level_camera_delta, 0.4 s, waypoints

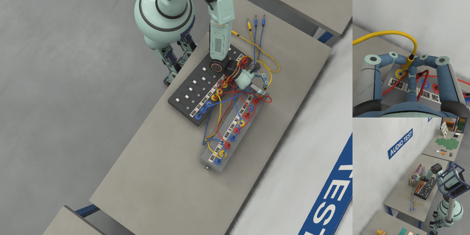R 399 1132 356, 84 27 -46, -50 7 -86, 7, tips 0 -18 132, 7 5 132, -4 6 132. Base. Camera 2143, 0 98 21, 100 0 0

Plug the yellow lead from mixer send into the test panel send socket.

R503502500500500502493t500512493i487492489m513489488 B500500500
